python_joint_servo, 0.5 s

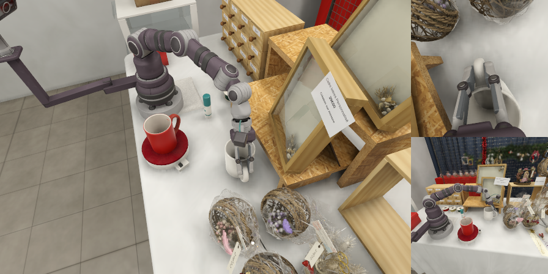R joints -35 68 -17 45 1 48 39, 405 162 87, 43 -7 -90, -16 -99 0, 14. Camera 686 15 588, -63 13 -77, 29 95 -8
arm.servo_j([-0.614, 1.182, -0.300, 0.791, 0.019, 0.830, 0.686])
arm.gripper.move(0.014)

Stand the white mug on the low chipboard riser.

arm.servo_j([-0.638, 1.049, -0.313, 0.894, 0.017, 0.861, 0.666])
arm.gripper.move(0.000)
